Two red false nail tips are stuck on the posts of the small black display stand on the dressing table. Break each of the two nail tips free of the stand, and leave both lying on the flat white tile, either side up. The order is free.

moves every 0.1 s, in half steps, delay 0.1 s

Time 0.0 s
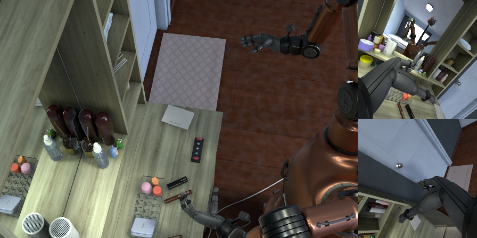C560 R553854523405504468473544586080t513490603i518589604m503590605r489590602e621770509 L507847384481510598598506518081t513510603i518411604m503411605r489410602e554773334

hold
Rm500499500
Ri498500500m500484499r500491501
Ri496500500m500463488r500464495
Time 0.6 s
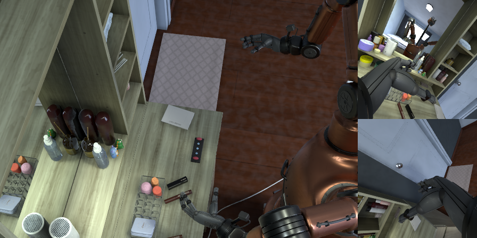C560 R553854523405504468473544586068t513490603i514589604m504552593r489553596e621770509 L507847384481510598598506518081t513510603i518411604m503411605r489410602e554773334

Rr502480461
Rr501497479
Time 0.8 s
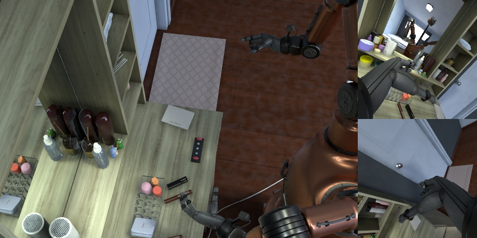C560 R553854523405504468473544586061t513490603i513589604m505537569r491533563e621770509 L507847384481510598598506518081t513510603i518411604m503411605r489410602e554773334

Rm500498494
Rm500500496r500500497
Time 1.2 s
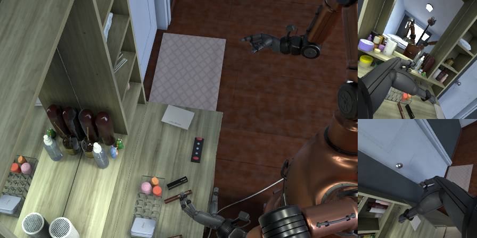C560 R553854523405504468473544586060t513489603i513589604m505536563r492533556e621770509 L507847384481510598598506518081t513510603i518411604m503411605r489410602e554773334

Li496500500m500537488r500536496
Li496500500m501547468r502554473
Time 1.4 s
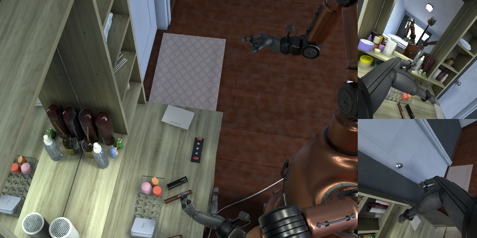C560 R553854523405504468473544586060t513489603i513589604m505536563r492533556e621770509 L507847384481510598598506518081t513510603i517411604m503420605r489416603e554773334

Li497500500m502535463r502544457
Lr502521462
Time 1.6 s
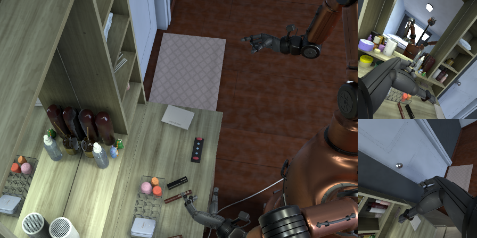C560 R553854523405504468473544586060t513489603i513589604m505536563r492533556e621770509 L507847384481510598598506518062t513510603i514411604m504459577r491464578e554773334

hold
Lm500501494
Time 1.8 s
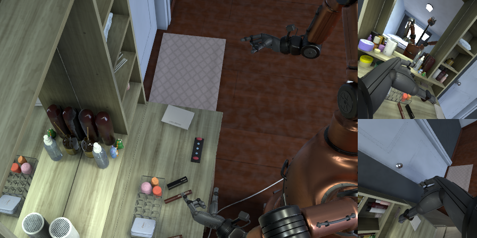C560 R553854523405504468473544586060t513489603i513589604m505536563r492533556e621770509 L507847384481510598598506518061t513511603i513411604m505463567r491467560e554773334

Rt500501500i500499500 Lt500499500i500501500m500500496r500499496
R493506493507494496500t500508501i499491500 L499504503497502499500t500492501i499509500m500500497
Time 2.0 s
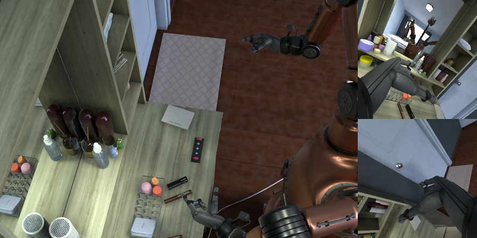C560 R553854523405504468473544586060t513490603i513588604m505536563r492533556e621770509 L507847384481510598598506518060t513510603i513412604m505463564r491467558e554773334

R482516478516486492500t500512496i500486493 L496514509493504500500t500488496i500514493
R471522468523482488500t500515490i500485487 L494522513489506502500t500486490i500515487
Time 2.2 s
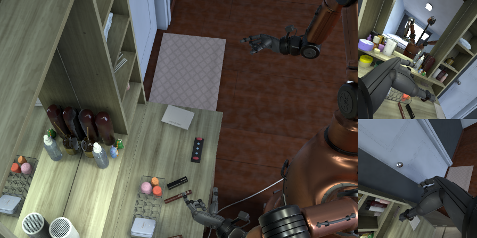C560 R551856521407508464470540587048t513497604i512579603m505536563r492533556e620771510 L507849384483512598598506516048t513503604i512421603m505464563r491466556e553774335

R467524466527480486500t500513487i501489488 L492528517487508501500t500487487i501511488
R468526463528478485500t500510490i501490493 L491530520484510501500t500489490i501510493
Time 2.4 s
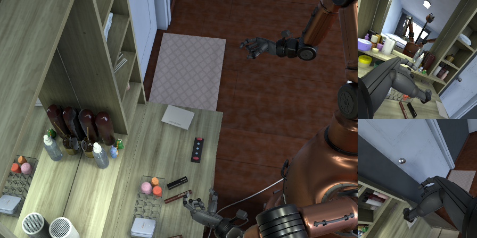C560 R548859517411517458465533588034t513507596i513570593m505536563r492533556e617772510 L506852386486517597599508513034t513494596i513430593m505464563r491466556e552775336

R471526464528478485500t500510495i500496498 L491534520482510502500t500490495i500502499
R469526465528478485500t500504498i500495500 L492536521480510503500t500494499i500506499m500500499r500500498
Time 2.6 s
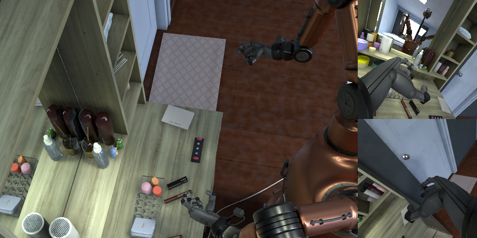C560 R545862513416526453460526588026t513512591i514565591m505536563r492533556e614773510 L505856388489523597599509509026t513488591i514435592m505464563r491466556e550776338

R469526465528478485500t501503499i500499500 L492536521480510503500t500496499i500504500r500500499
R468528463526478484500t501505499i501494499m500500498r500501499 L490534522482510502500t500494498i501508497m500500499r500500499
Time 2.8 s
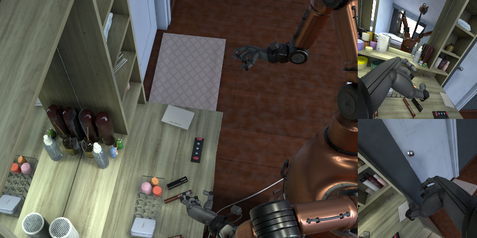C560 R542865509421536450453519586023t513514591i513564592m505536563r492533556e611773510 L505860391493530595599510504022t513485591i514437591m505464562r491466555e549778340

R468528463526478484500t500503500i500498500m500500499r500501500 L493536523481510500500t501485495i502514494m500500497r500500498
R470528462527478486500t500506499i501492498m500500499r500500499 L493536523479510501500t500500499i500503500m500500501r500500501
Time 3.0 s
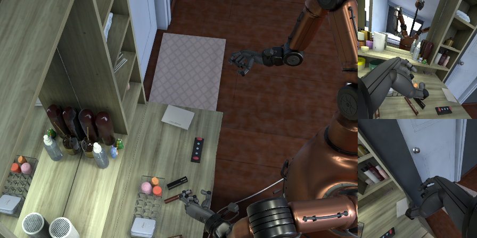C560 R538869505428545447447514584019t514517590i514561591m505536562r491534555e607774509 L504864393496537593599510500013t513479589i515443589m505463561r491466554e547779342

R471526464528478485500t500499500i500500501m500500501r500500501 L493536523482512502500t501495499i501506499m500500499r500500499
R469528465528478485500t501505499i501494498m500500499r500500499 L492536521482512502500t500507502i498492503m500500502r500500501
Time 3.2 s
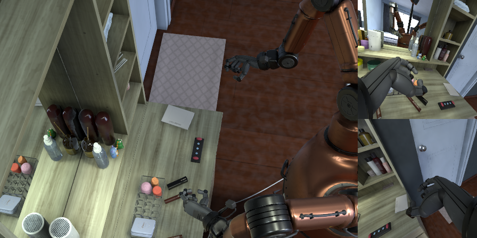C560 R535872501435554447441508580015t514519590i514558590m505536562r492534555e603775508 L503868396500543590599511495011t513478589i515445589m505464561r491466555e545781344

R468528463527478486500t500498501i499504501m500500501r500500501 L492536521482510502500i499493502r500500501
R470530462527478486500 L495536522480510503500e488510533
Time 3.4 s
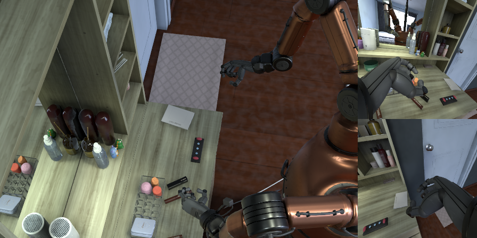C560 R532875497443563448435504576014t514520590i514557590m505536561r491534555e599775506 L502872398503549587599511490015t513480590i514441591m505464562r491466555e544782347

R471530464528478485500 L496536524480510503500
R471530464528478485500 L496536524482510502500
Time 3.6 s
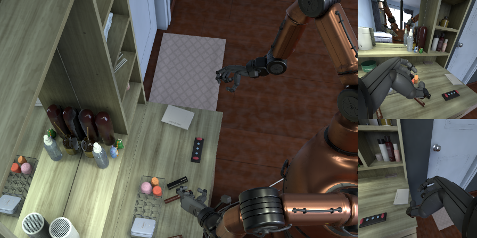C560 R529879493451571450429500570018t514518591i514561591m505536562r492534556e594776504 L502877400506555583598511485019t513482590i514439591m505464562r491466555e543783351

R471530461527480486500t500499500 L496536524481510500500
R471530461527480486500 L496536521481510500500
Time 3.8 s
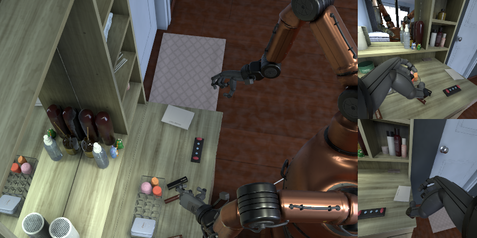C560 R526883489458578454423497564019t514517591i514562591m505536563r491534556e589777501 L501881403509561579598510481019t513483590i514438591m505464562r491466556e542785354

R472532463528478485500 L498536523482510502500
R471534464528478485500 L498538523480510503500
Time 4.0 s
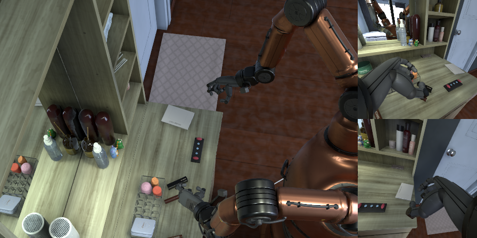C560 R524887485467585459418495557019t514517591i514562591m505536563r491534556e583777497 L501885405512566574597509477019t513483590i514438591m505464562r491466556e541786357

R472534463528478485500 L499538524480510503500
R472536463527478486500 L500536523482510502500
